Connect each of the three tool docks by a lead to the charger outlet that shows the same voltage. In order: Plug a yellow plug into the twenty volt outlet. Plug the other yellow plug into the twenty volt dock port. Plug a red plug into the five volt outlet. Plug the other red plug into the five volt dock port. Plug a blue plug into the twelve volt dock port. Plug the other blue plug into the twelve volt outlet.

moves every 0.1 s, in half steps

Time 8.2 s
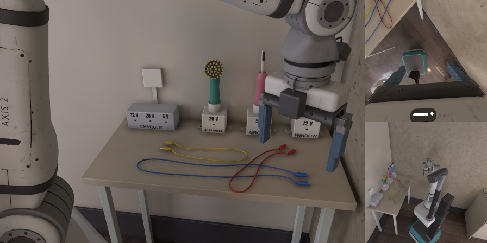C529 R543577356501600500568499427110e454492344

hold
B504500504
B513500516
B524501532
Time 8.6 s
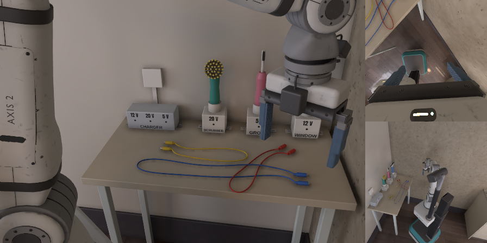C529 R544577358501600500569500428110e456492346

B533501548
R501500504 B539501559
B540502565
B537502565
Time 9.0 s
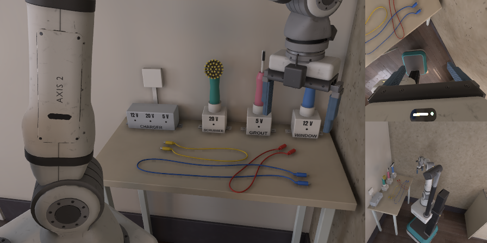C529 R552577386501600500577499436110e465492360

B528503558
B516504539
hold
hold
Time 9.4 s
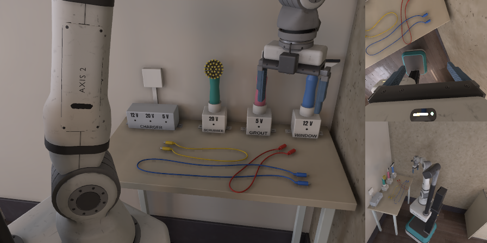C529 R553577399501600500582499443110e469492368

R499498494
hold
hold
hold
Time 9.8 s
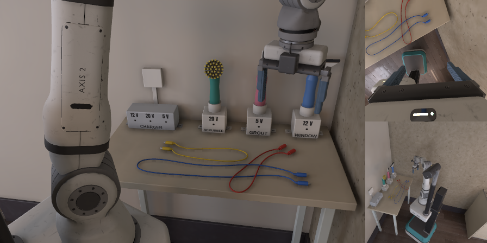C529 R554577399501600500582499443110e469492368

hold
hold
B500500500
R500506500e500506500
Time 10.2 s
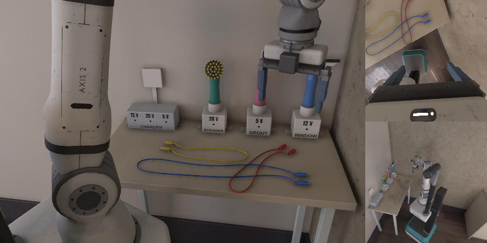C529 R554577399501600500582499443110e469492369

R500518502e500516500
R500528498e500530500
R500536498e500540500
R500548500e500544500
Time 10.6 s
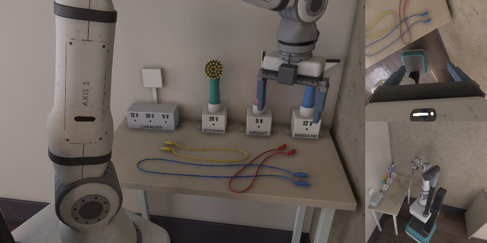C529 R554584399501600500582499443110e469498369

R500554500e502544501
R500548500e502542501
R500542500e500542500
R500542500e500542500
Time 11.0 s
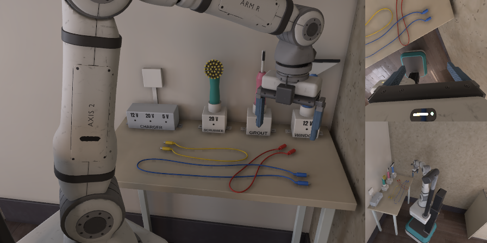C529 R554594399501600500582499443110e470507369

R500542500e500542500
R500540500e500542500
R500540500e498542500
R500540500e500542500
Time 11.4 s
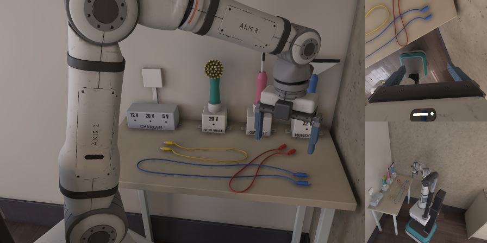C529 R554603399501600500582499443110e470516369

R500542500e500542500
R500542500e500542500
R498542500e500542500
R500540500e500542500
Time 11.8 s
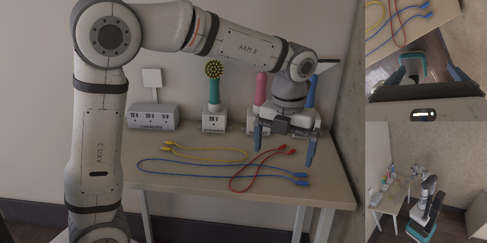C529 R554612399501600500582499443110e470525369

R500540500e500542500
R500540500e500542500
R500536500e498542499
R500528500e496540499
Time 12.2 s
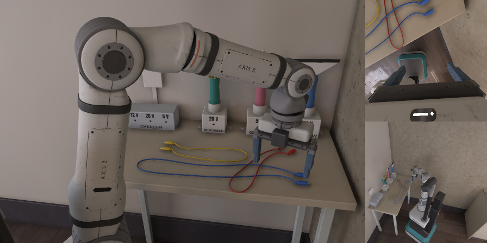C529 R554620399501600500582499443110e470534369

R500516498e498526499
R500506500
hold
R500502500
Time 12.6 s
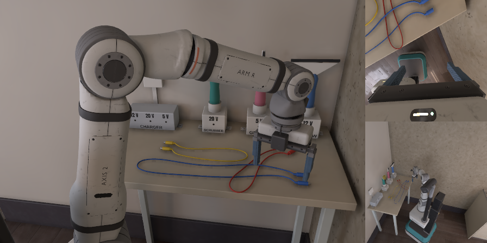C529 R554622399501600500582499443110e469537369

hold
hold
R494502510502494500460
R484506520502488500460
R473510533503482497460
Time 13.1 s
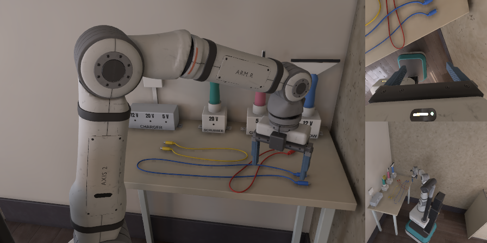C529 R552622401501600501585500447101e468537369

R465512543505476497460
R459512553507468496460
R455516560508464498460
R452518563510464498460
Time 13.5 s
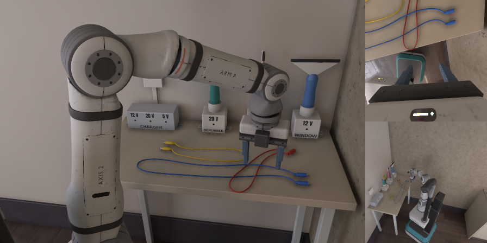C529 R544625412503600506594499466065e464536369

R452516563510464498463
R451514561510464498500
R454516563510464500500
R454516563511464502500
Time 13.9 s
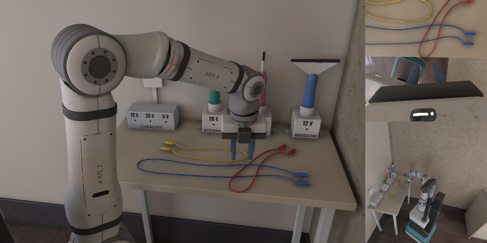C529 R535628424502599512599499489034e461536369

R453518561509464502500
R451518561509464502500
R452516563511464502500
R452516563511464502500
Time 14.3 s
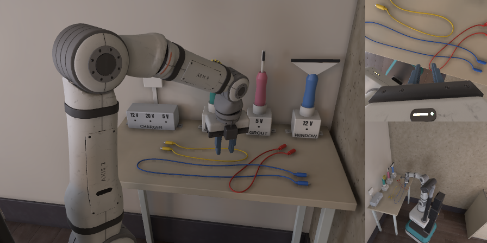C529 R523632439497598519598500519028e461536372

R454516563509464502500
R454516563509464504500
R453516561509464504500
R451516561509464504500
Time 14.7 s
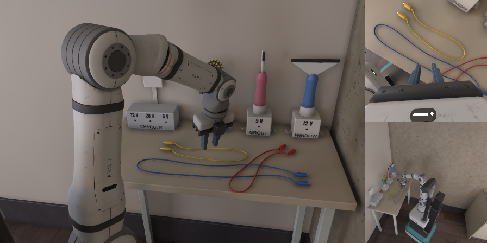C529 R513636452489597523590499544028e464537377

R452516563508464506500
R454516563508464506500
R453516561508464506500
R451514561508466506500
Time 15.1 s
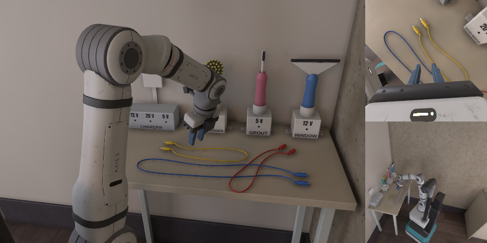C529 R503639465479595524575500567028e467539385

R452516563506466507500
R454516563506464509500
R453516561506464509500
R453516561506464509500
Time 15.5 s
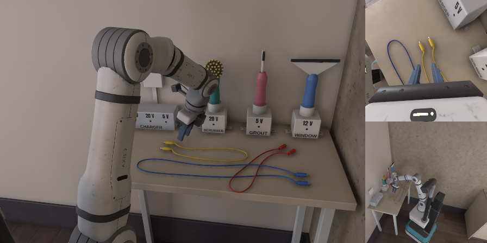C529 R494642477469593521557500582028e470543396

R451514561506464507500
R457514558504468507500
R463512550504472507500
R472510538503478505500
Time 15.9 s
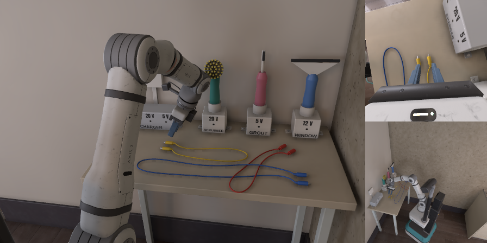C529 R484646489460590515535500594028e472549408

R479506524503486503500
R490502511500494502500
R497500505500498502500
hold
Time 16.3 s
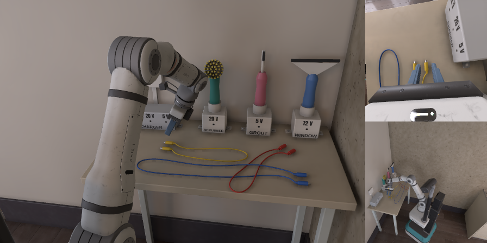C529 R480647494456589512526500596028e472551412

hold
R501512496
R503524495
R503536495
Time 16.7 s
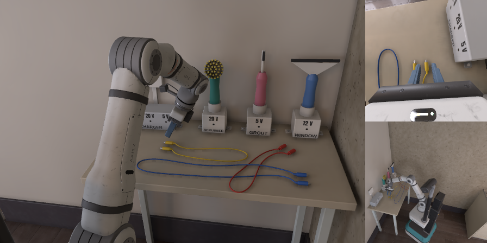C529 R480649494456589512526500596028e473552413

R503542497500498500500
R501540498
R500534500
R500524500
